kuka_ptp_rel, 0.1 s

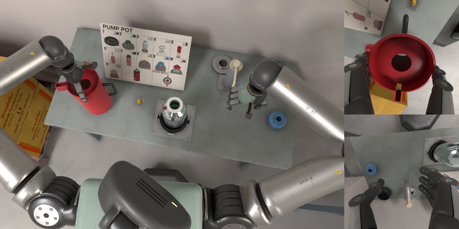R joints 146 55 -135 120 -80 27 63, 444 -332 332, 0 0 -100, 15 99 0, 79, tips 0 -49 145, 23 48 147, 0 47 146, -23 47 147. L joints 124 48 -127 103 -73 17 154, 539 316 258, 4 0 -100, -98 -22 -4, 126, tips 0 76 144, 23 -74 146, 0 -78 145, -23 -74 146. Torso joints 726. Base. Camera 112 -74 1225, 30 1 -95, 4 -100 0

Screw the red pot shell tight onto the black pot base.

R: PTP_REL {A1 -0.07, A2 -0.03, A3 -0.01, A4 -0.02, A5 0.05, A6 -0.04, A7 0.02}
R: GRIP(78.4)
L: PTP_REL {A1 1.10, A2 -0.63, A3 0.44, A4 0.13, A5 -0.80, A6 1.26, A7 -0.70}
L: GRIP(120.8)
